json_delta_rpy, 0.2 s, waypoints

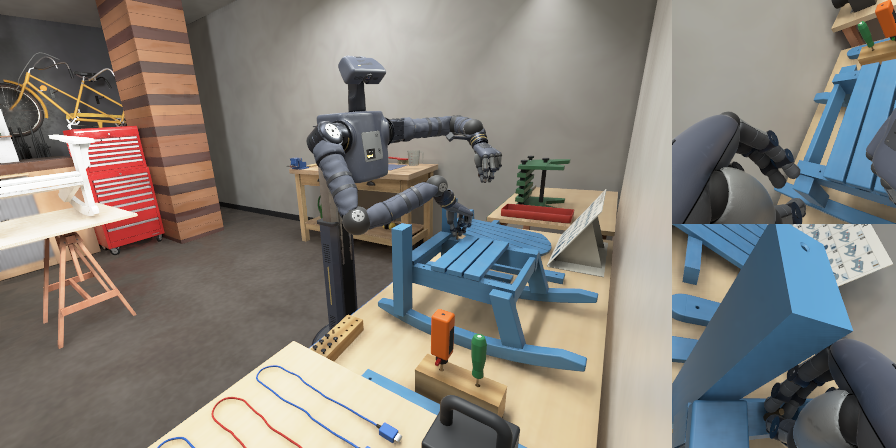R 456 51 228, 1 0 -100, 48 88 0, 0, tips 15 38 124, 24 53 126, 6 54 125, -10 40 64, -22 39 57. L 517 138 421, 13 -12 -98, -71 68 -18, 16, tips 15 -31 124, 24 -62 125, 6 -62 125, -10 -40 66, -21 -39 60. Base. Camera 915 -1109 664, -65 70 -30, 75 66 -7

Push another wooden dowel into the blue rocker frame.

{"right": {"position": {"x": 0.6, "y": 0.0, "z": -2.6}, "thumb": {"thumb_x": -0.1, "thumb_y": 0.7, "thumb_z": 0.3}, "index": {"index_x": 0.4, "index_y": -0.8, "index_z": -0.7}, "middle": {"middle_x": 0.0, "middle_y": -0.1, "middle_z": -0.6}, "ring": {"ring_x": 0.0, "ring_y": 0.1, "ring_z": -0.1}, "little": {"little_x": 0.2, "little_y": 0.0, "little_z": -0.1}}, "left": {"position": {"x": -0.3, "y": -0.2, "z": 0.4}, "thumb": {"thumb_x": -0.1, "thumb_y": 0.5, "thumb_z": 0.2}, "index": {"index_x": 0.0, "index_y": -0.2, "index_z": 0.1}, "middle": {"middle_x": 0.0, "middle_y": -0.2, "middle_z": 0.1}, "ring": {"ring_x": 0.0, "ring_y": 0.0, "ring_z": 0.2}, "little": {"little_x": 0.2, "little_y": 0.0, "little_z": 0.3}}}
